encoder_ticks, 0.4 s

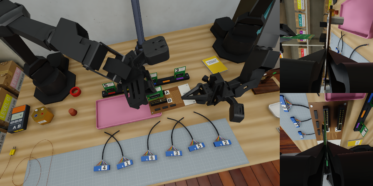R joints 49 17 75 25 64 -47, 348 -18 216, -2 56 -83, -100 0 2, 0. L joints 32 19 121 111 64 -53, 353 83 135, 0 -99 -13, 0 13 -99, 1. Camera 576 -63 573, -54 1 -84, 18 98 -11
2609,2247,2898,2330,2774,1513,0,2414,2268,3424,3312,2781,1447,1

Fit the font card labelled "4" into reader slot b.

2623,2257,2906,2310,2754,1527,0,2414,2268,3424,3312,2781,1447,0
